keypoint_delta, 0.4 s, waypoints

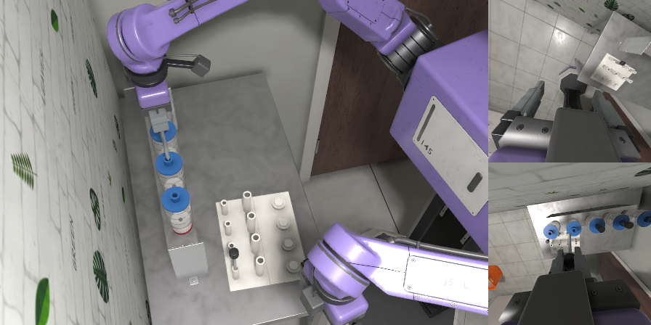R -156 788 591, 0 100 0, -27 0 96, 20. L 124 836 256, 0 100 0, -44 0 90, 94. Base. Camera 2020, 0 85 53, 100 0 0

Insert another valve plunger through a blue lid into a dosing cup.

R497506515498499504501499496 L500500500 B500500500
